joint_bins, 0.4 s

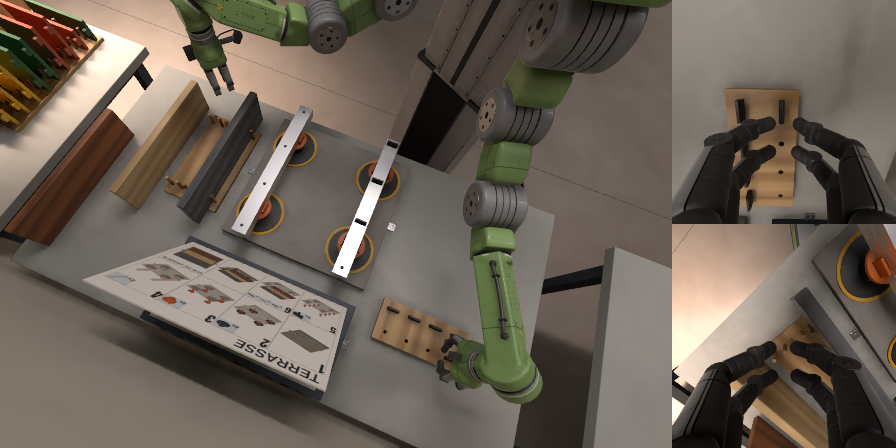R joints 27 -10 60 66 113 156 6, 452 -385 975, 0 0 -100, 17 99 0, 14, tips 19 -15 146, 18 15 146, -18 15 146, -18 -16 147. L joints 47 10 36 53 42 -122 -155, 410 549 872, 0 0 -100, 87 49 0, 18, tips 19 17 146, 18 -17 146, -18 -17 146, -18 17 147. Torso joints 787. Base. Camera 634 304 1691, -25 -23 -94, -79 61 6

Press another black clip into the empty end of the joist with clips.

128 128 128 128 128 128 128 30 128 128 128 128 128 128 128 128 128 128 128 128 129 133 112 123 115 152 116 36 128 128 128 128 128 128 128 128 128 128 128 128 128 128 128 128
